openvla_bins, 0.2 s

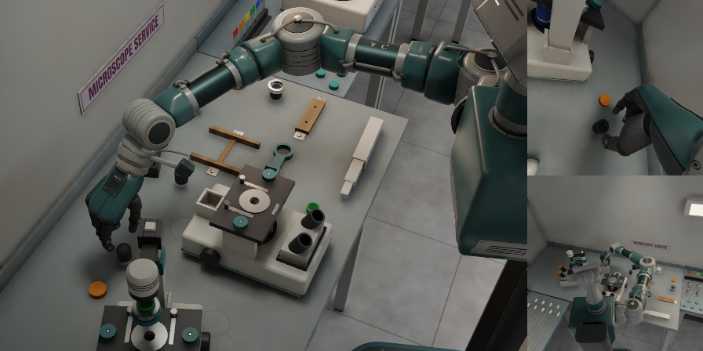R -257 110 1387, -4 68 73, -62 56 -55, 25, tips 15 19 125, 15 74 126, 6 43 74, -10 40 66, -22 39 60. Base. Camera 1186, 5 -68 -73

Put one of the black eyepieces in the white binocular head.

128 134 134 129 128 126 65 128 128 128 128 128 128 128 128 128 128 128 128 128 128 128 128 128 128
